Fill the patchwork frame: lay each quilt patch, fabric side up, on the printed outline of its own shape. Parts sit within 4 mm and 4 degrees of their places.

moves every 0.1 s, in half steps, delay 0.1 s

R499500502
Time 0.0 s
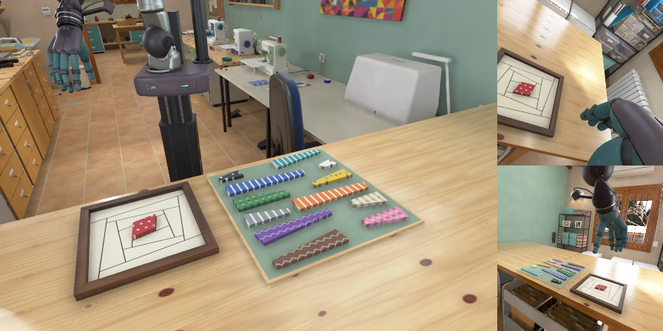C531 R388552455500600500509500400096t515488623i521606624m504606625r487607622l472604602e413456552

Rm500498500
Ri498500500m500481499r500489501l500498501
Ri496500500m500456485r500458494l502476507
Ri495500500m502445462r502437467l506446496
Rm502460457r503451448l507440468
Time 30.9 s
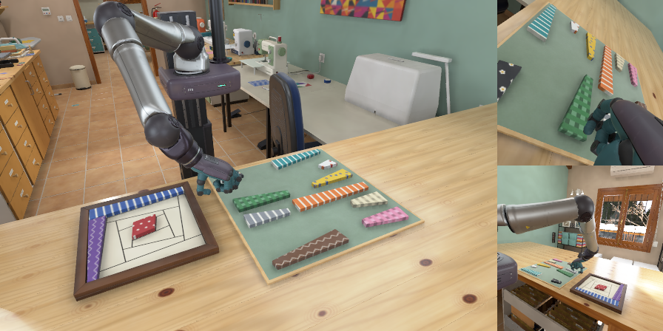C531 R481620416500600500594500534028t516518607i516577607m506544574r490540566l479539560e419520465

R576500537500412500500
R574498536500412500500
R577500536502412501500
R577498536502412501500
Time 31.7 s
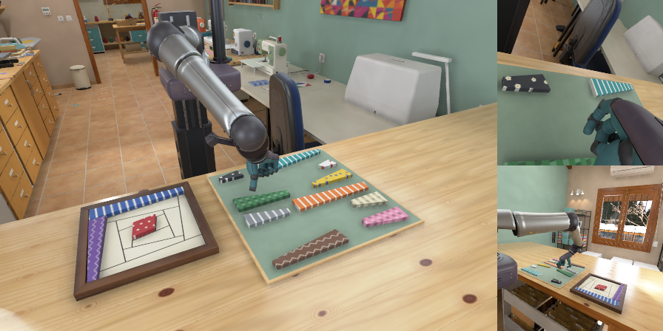C531 R507620428501600500517500599028t516518607i516577607m506544574r490540566l479539560e455531459

R569506533500420500500
R554516526500434500500
R535520519500456500500
R517514510500476500500
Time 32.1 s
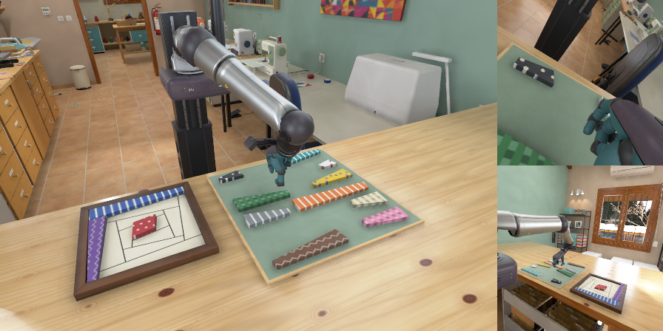C531 R519622433500600500472500596028t516518607i516577607m506544574r490540566l479539560e471535462

hold
hold
hold
hold
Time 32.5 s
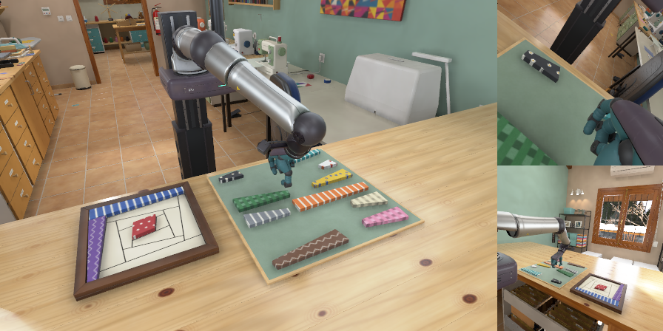C531 R520623434500600500466500594028t516518607i516577607m506544574r490540566l479539560e473536463

hold
hold
R494498501
hold
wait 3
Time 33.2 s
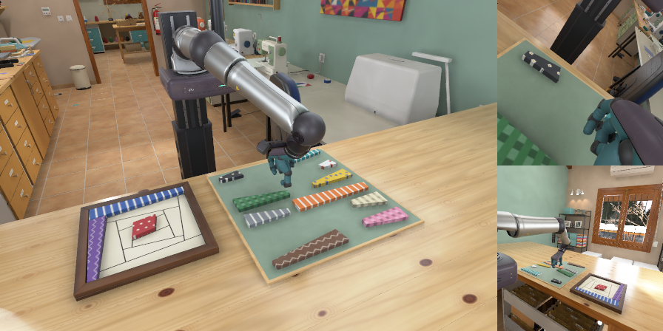C531 R520623434500600500466500594028t516518607i516577607m506544574r490540566l479539560e473536463

B503503500
B510512501
R502500501 B520524502
B529534503
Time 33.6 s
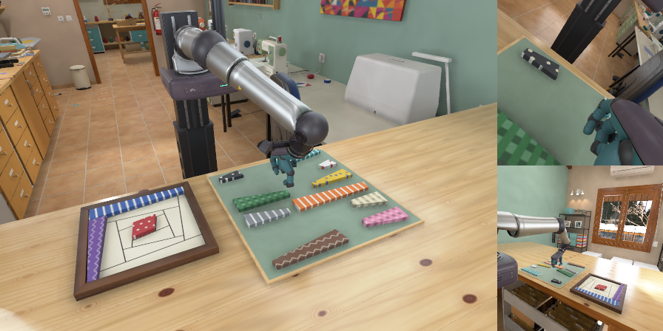C531 R525623432501600500465500594028t516518607i516577607m506544574r490540566l479539560e480536461

R506502501499500502500 B534539504
R502500501 B535539504
B531535503
B523527502
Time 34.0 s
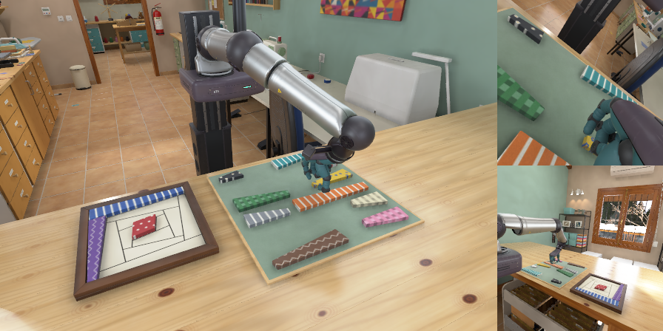C531 R550623425500600500464500593028t516518607i516577607m506544574r490540566l479539560e502536454

B513515501
hold
hold
hold
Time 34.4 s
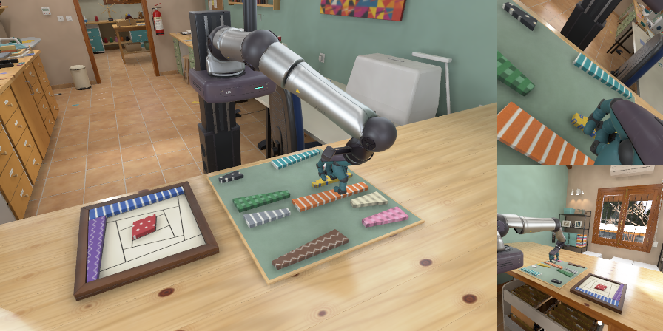C531 R553623424500600500464500593028t516518607i516577607m506544574r490540566l479539560e506535452

hold
hold
hold
hold
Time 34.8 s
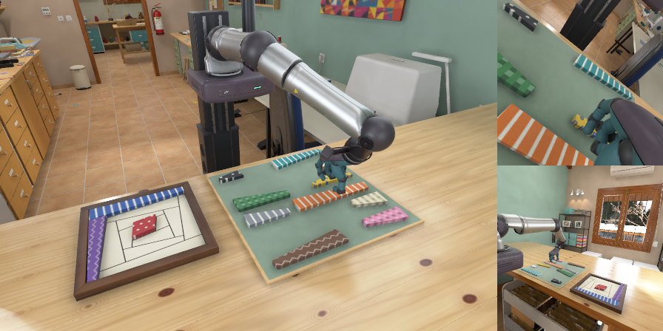C531 R554623424500600500464500593028t516518607i516577607m506544574r490540566l479539560e507536452

hold
R499518502
R499536502
R499544502
R499536502
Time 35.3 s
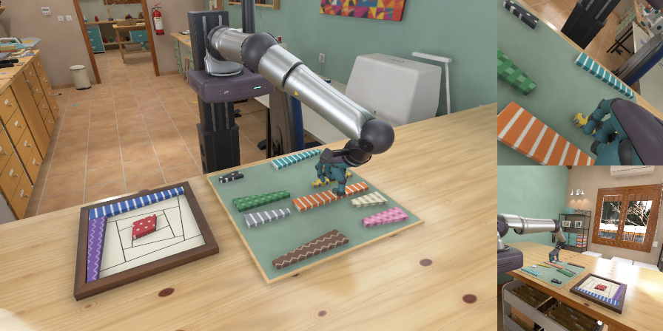C531 R554627424500600500464500593028t516518607i516577607m506544574r490540566l479539560e508539453

R499524502
R497514501
hold
hold
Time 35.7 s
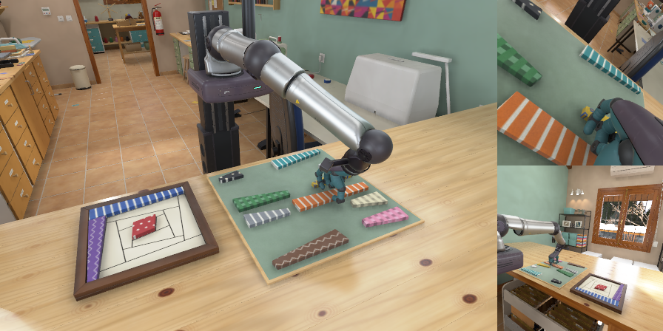C531 R554631424500600500464500593028t516518607i516577607m506544574r490540566l479539560e509542453

hold
Rt500505500i500495500
hold
Ri500495500
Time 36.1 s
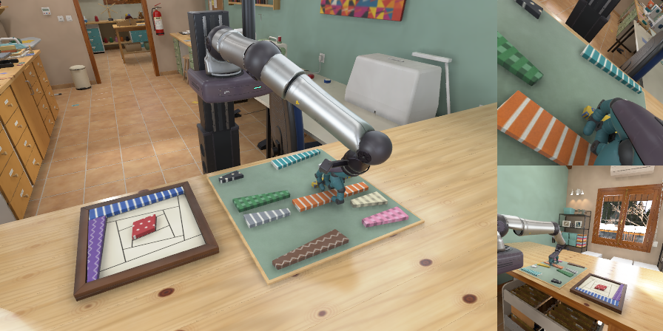C531 R554631424500600500464500593022t516521607i517573607m506544574r490540566l479539560e509542453

Ri500495500
Ri500495500
Rt500498499i500499499
Rt500502499i500498499m500500498r500500498l500500498
Rm500500497r500500497
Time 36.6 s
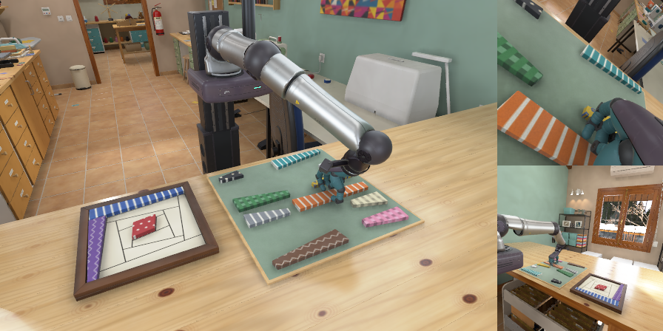C531 R554631424500600500464500593021t516521606i517570607m506544574r490540566l479539559e509542453

Rt501505499i501496499m500500497r500500497l501500497
Ri501495499m500500497r500500497
Rm500500497r500500497l501501497
Rm500500497r500500497
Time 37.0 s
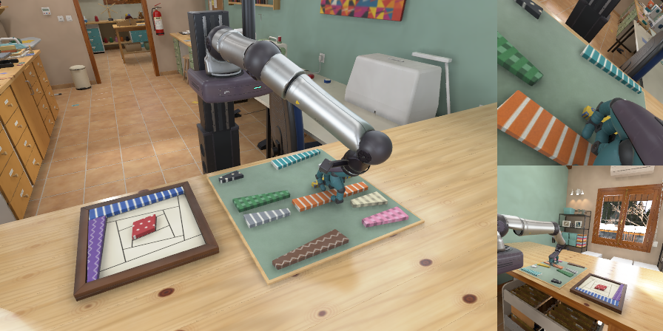C531 R554631424500600500464500593020t517522607i517570607m506544570r490540562l479539556e509542453

Rm500500497r500500497l500500498
Rm500500497r500501497l500500498
R498496503
R496472502m500500497r500501498l500501498
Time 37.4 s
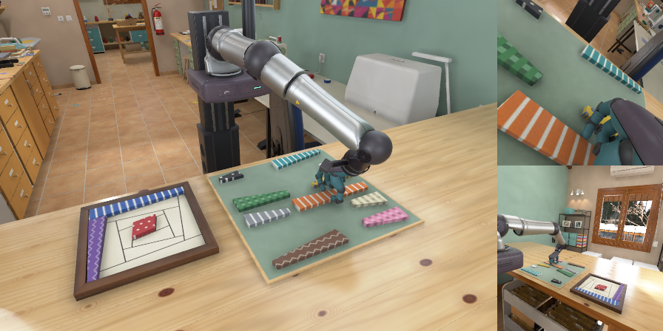C531 R554631424500600500464500593020t517522607i517570608m506544566r490541558l479540553e509542453

R491444499500506500500
R463426484500528500500
R429426470501556498500t499504498m500501499r500501499l500501499
R401446458501576498500
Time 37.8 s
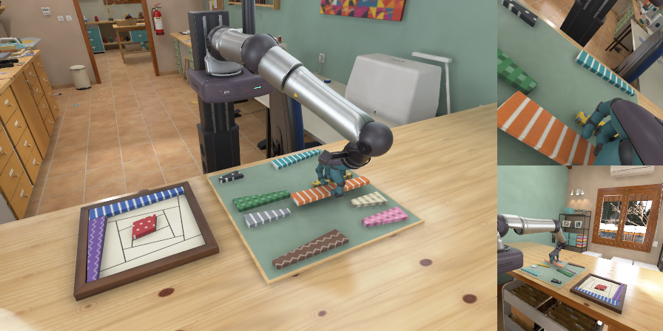C531 R551623423500600500473500596020t517522607i517570608m506544564r490541557l478541552e501534451

R390468453501586498500
R388486452500590500500i501494498r499501499
R388496452500590500500
R387498451501590498500
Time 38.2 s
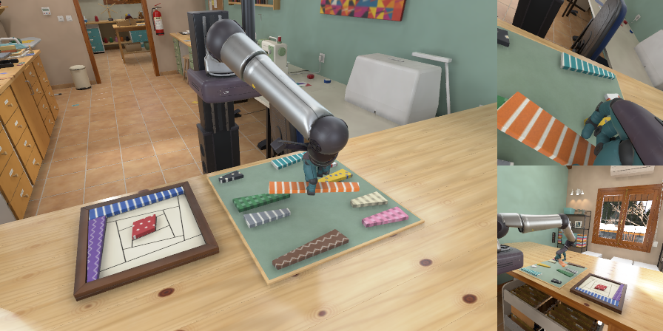C531 R533618415500600500522500597021t517522607i517570608m506545563r490542556l478541551e478527448

R387498451501590498500
R387498451501590498500e377488520
R388498452500590500500
R388498452500590500500
